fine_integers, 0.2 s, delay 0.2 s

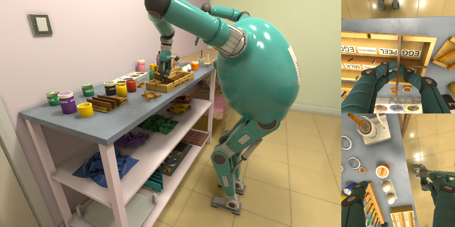R 371 -364 1042, 0 0 -100, -99 17 0, 126, tips 0 -75 146, 12 74 147, -12 74 147. L 421 182 913, 17 -6 -98, 6 100 -5, 0, tips 0 8 145, 12 -8 146, -12 -8 146. Base. Camera -122 1109 1167, 44 -80 -41, -88 -47 -3
37137,-36384,104249,20220,-23965,15,12610,0,-7492,14557,1151,7370,14671,-1152,7371,14671,42146,18241,91322,886,29618,-831,0,0,815,14455,1152,-801,14642,-1152,-813,14596,0,0,0

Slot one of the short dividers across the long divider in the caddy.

37142,-36386,104267,20219,-23963,14,12610,0,-7487,14559,1152,7360,14675,-1151,7360,14675,42346,18195,90601,884,30798,-734,0,0,-1027,13469,1151,801,13747,-1151,674,13933,19,9,-1
